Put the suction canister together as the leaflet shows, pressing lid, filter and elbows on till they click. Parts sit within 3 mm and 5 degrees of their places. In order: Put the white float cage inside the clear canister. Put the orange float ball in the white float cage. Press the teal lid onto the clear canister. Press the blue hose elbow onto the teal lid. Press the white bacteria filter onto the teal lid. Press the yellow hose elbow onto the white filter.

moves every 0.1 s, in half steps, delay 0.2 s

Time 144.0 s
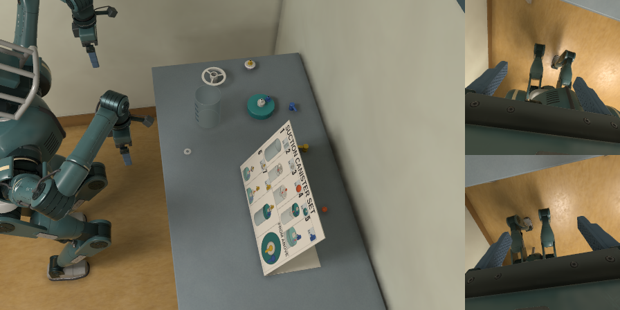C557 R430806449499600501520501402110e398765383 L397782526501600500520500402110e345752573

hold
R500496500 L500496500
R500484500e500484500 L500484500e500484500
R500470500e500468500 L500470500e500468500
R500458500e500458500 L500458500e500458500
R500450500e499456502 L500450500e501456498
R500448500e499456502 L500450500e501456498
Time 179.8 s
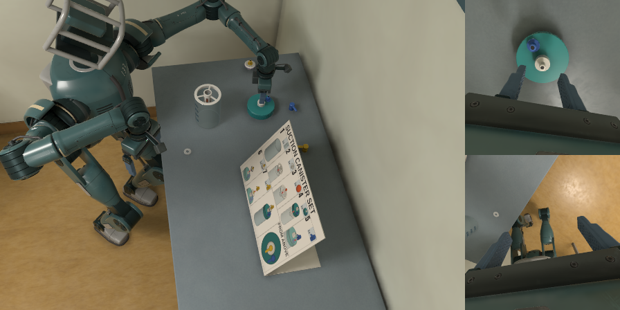C557 R448789428500600501449501414110e379747401 L543851542500600500497500400054e494791598

hold
hold
hold
L500498498
hold
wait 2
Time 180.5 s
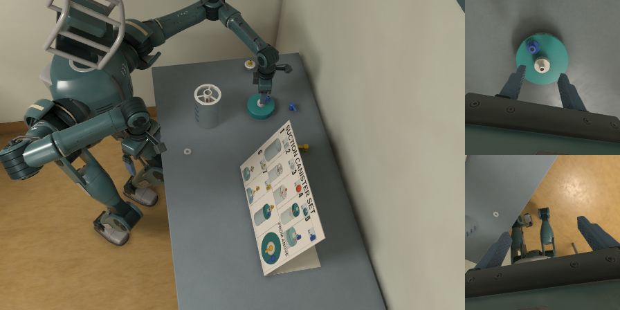C557 R448789428500600501449501414110e379747401 L543851542500600500497500400054e494791598

L500516500500500500492
L500532500
L498542502e503504496
L498544502
L500536500
L500526500
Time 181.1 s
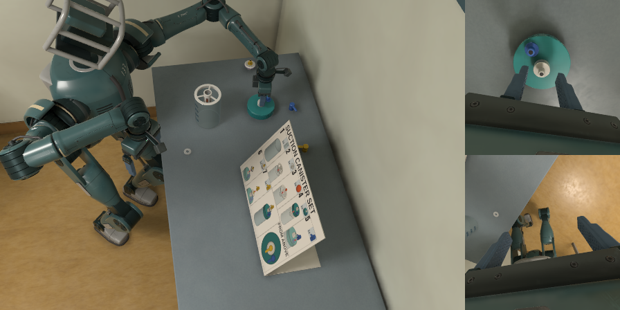C557 R448789428500600501449501414110e379747401 L543856542500600500497500400046e494792598

L500512500
hold
hold
L500500500500500502460
L500500500500500502460
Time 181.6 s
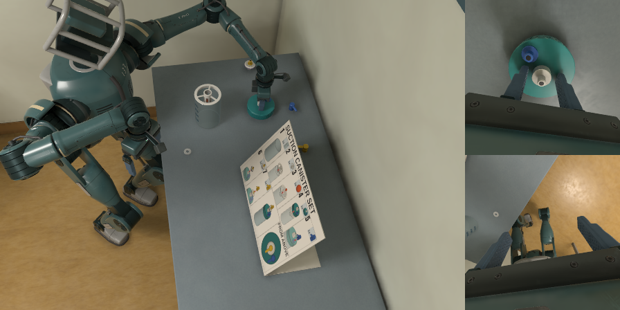C557 R448789428500600501449501414110e379747401 L543863542500600500497500400046e495793597

L500500500500500500460
L500500500500500500464
hold
hold
hold
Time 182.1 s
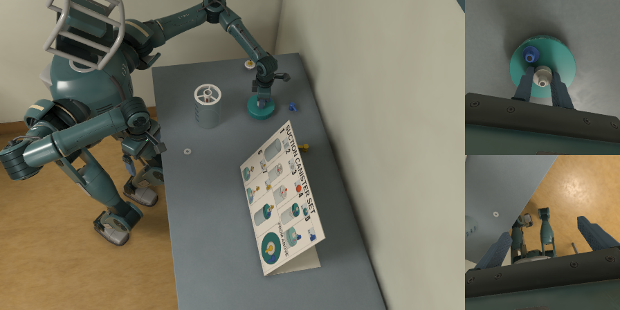C557 R448789428500600501449501414110e379747401 L543863542499600500497500400028e495793597

hold
L500484500
L498466500500504500500
L489440494500528500500
L478422488500554500500
L468412484500572500500
L465414481500578500500
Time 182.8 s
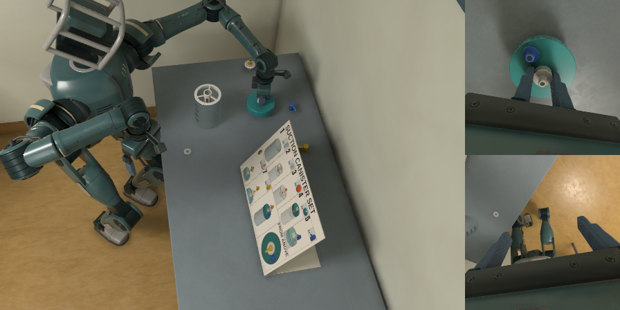C557 R448789428500600501449501414110e379747401 L542856541500600500489500401028e494792598

L461416480500580502500e493472503
L457420478500578502500e496470497
L450426474500578500500
L441434469500580500500
L433446465500580502500
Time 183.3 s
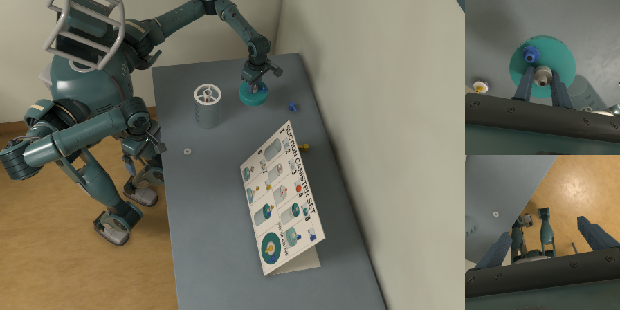C557 R448789428500600501449501414110e379747401 L532833537500600500427500432028e492785599

L428458462500578502500
L422470461500578500500e502480488
L424480461500574500500
L439490468500558502500
L459498478500538502500
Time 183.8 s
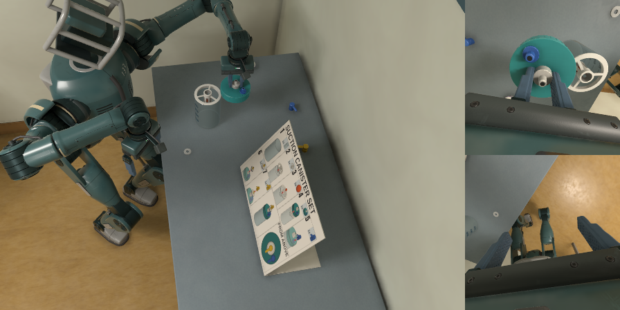C557 R448789428500600501449501414110e379747401 L513820528501600500400501499028e492781597

L480500488500520502500
L491500494500508502500
hold
hold
hold
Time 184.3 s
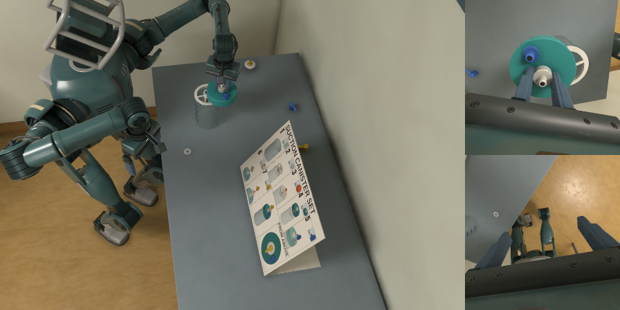C557 R448789428500600501449501414110e379747401 L503818522500600500405500532028e493779595

L475502512498500500500
L449504523
L440506529500502500500
L444510526
L465516516
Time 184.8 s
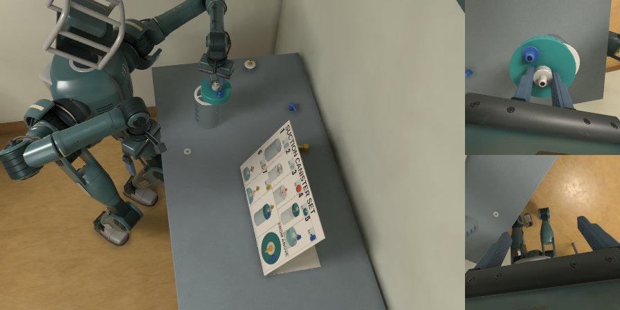C557 R448789428500600501449501414110e379747401 L496819526501600499405501532028e492780598

L489520506500500500500
L500520500
L500520500e497500504
L500520500
L500518500
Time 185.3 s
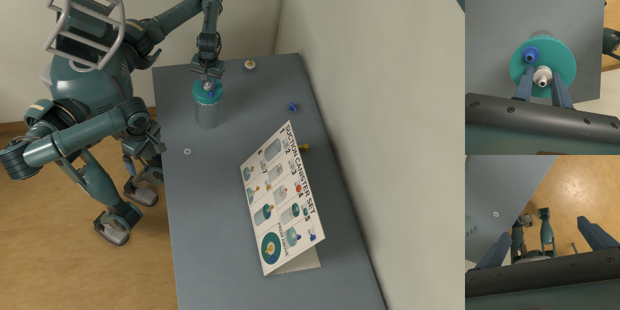C557 R448789428500600501449501414110e379747401 L490824529500600500405500533028e490783602

hold
hold
L500500500
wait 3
L500508500
L500516498
L500520500
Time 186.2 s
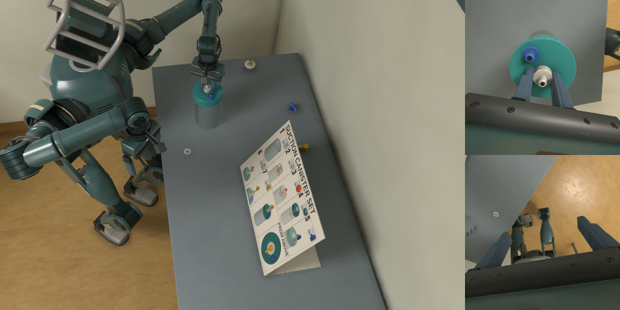C557 R448789428500600501449501414110e379747401 L490827529501600500405501533028e489783603

L500526500500500502500
L500534500
L500538500
hold
L500540502
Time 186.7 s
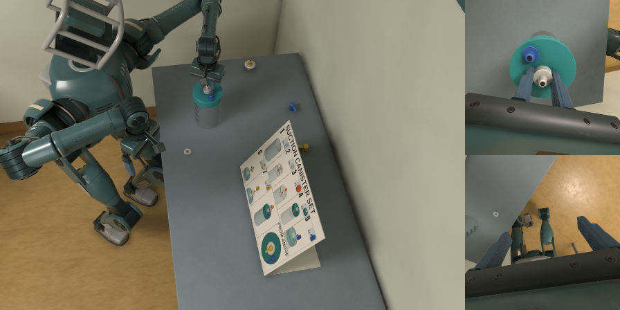C557 R447789428500600501449501414110e379747401 L490828528501600500406501533028e490784603

hold
hold
L500526500
L500514500
L500504500
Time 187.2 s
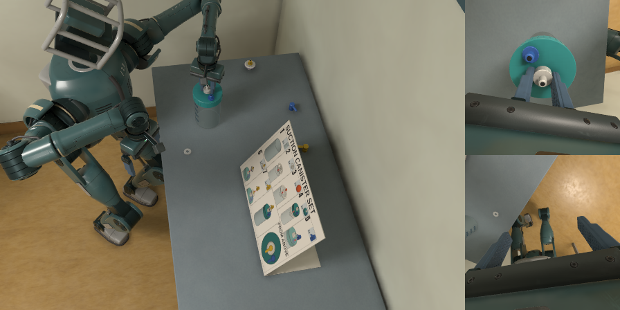C557 R447789428500600501449501414110e379747401 L490828528501600499406502533028e489784603

L500494502
L500492502
hold
hold
hold
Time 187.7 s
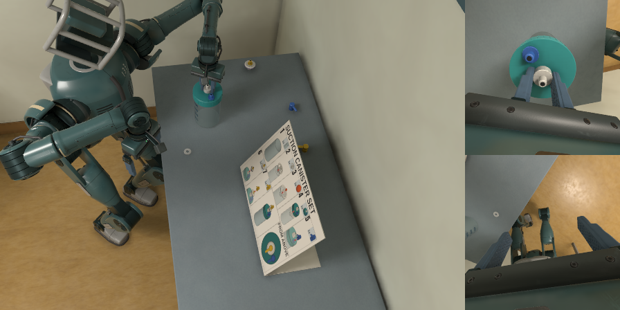C557 R448789428500600501449501414110e379747401 L490828529500600500405500533028e490784603

L500502498
L500504500500500500516
L500504500
hold
hold
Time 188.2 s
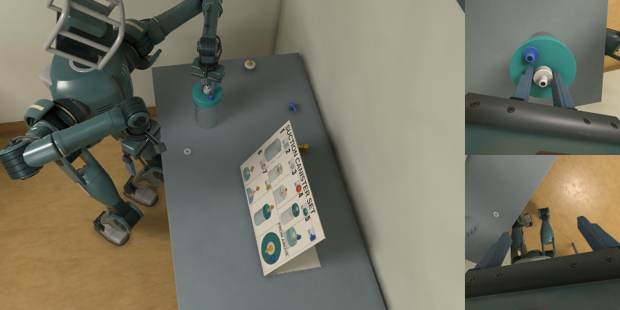C557 R448789428500600501449501414110e379747401 L491828528500600500405500533031e490784603

hold
hold
hold
L500466500
L506436501500498500500
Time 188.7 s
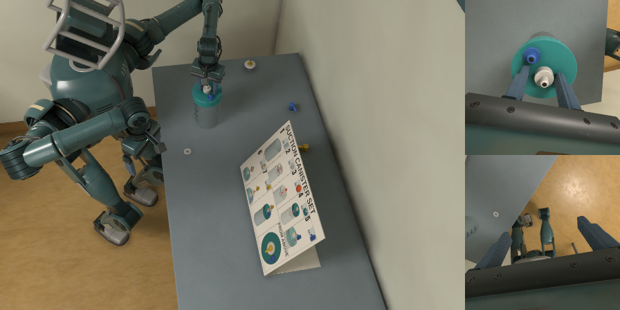C557 R448789428500600501449501414110e379747401 L491828528500600500405500533044e490784603

L537440507500486500500e496478497
L573468514500472500500
L594504518500466500500
L600532519500464498500
L598548518500462498500
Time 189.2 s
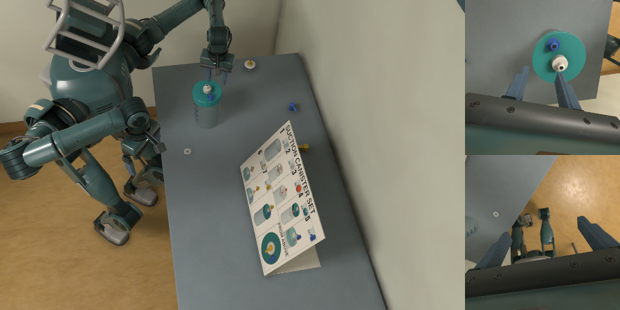C557 R448789428500600501449501414110e379747401 L501817530500600499402500519044e489781602

L596554518500462498500
L596556518500462498500
L594556518502462498500
L594556518500462498500e517506477
L594558518500462498500
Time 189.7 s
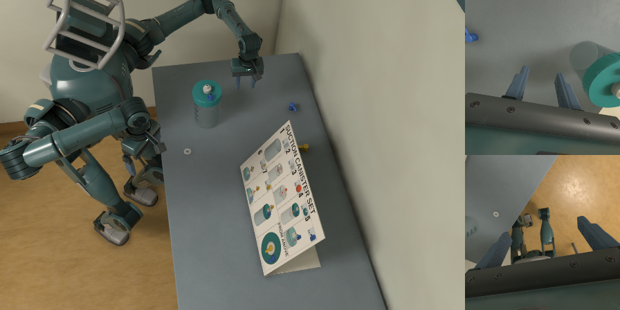C557 R448789428500600501449501414110e379747401 L527830535500600500401500484044e492785600

L594558518500462498500
L594558518500462498500
L594558518500462498500
L593556515500464498500
L591554515501466496500
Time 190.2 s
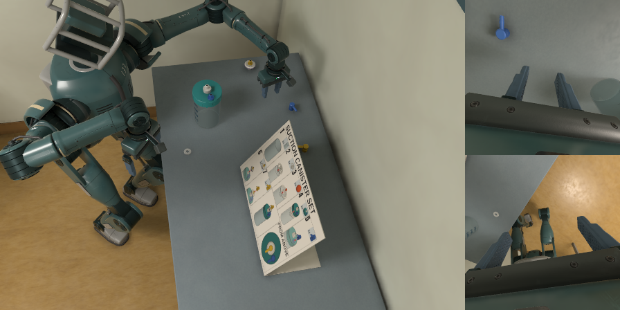C557 R448789428500600501449501414110e379747401 L553845539499600500413499451044e497788592

L583548513501468496500
L563538510500474498500
L544526506500482498500
L524514502
hold
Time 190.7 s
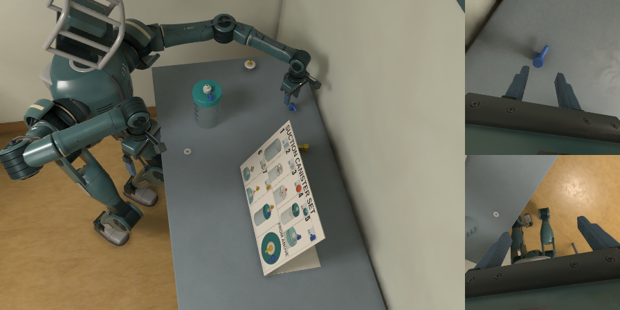C557 R448789428500600501449501414110e379747401 L573857543499600500430499428044e504795573

hold
hold
L500522502500500500493
L497542504500502500500
L498544502e498514502
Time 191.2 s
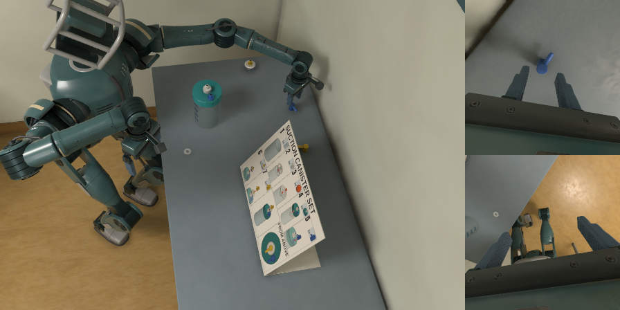C557 R448789428500600501449501414110e379747401 L575858543500600500432500427043e505797569

L500534500e499508496
L500518500
hold
L500500500
L500500498500500500463
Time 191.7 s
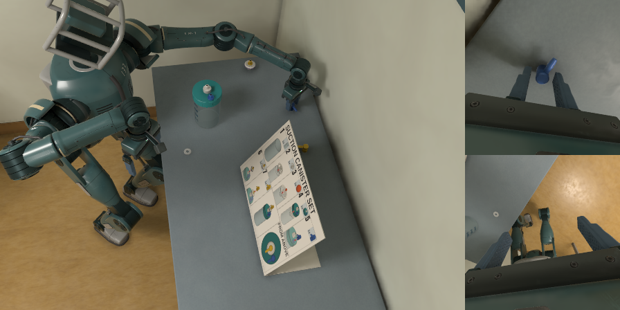C557 R448789428500600501449501414110e379747401 L575867543500600500431500428037e505800569

hold
hold
hold
hold
hold
hold
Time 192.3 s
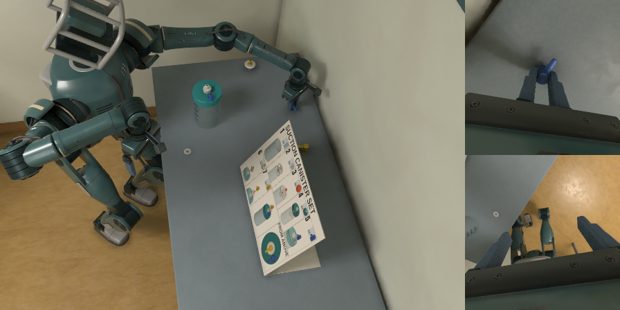C557 R448789428500600501449501414110e379747401 L575867543500600500431500428019e505800568

hold
L500484500
L494466499500504500500
L469448492500518500500
L442438483500536500500
L423434477500548502500
L415438476500554502500
